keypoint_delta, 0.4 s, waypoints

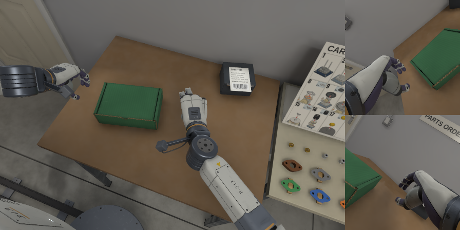R 52 611 387, -4 77 63, -7 -63 77, 30, tips 15 24 124, 24 69 125, 6 69 125, -10 40 66, -22 39 60. L -299 584 425, 3 100 9, -31 9 -94, 39, tips 15 -20 124, 24 -74 126, 6 -74 125, -10 -40 66, -22 -39 60. Camera 1513, 1 87 49, 100 -1 0

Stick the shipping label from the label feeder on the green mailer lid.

R595516502508483525515482512t500500500i500500500m500500500r500500500l500500499 L560501514497497491492504483t500500500i500500500m500500500r500500500l500500500
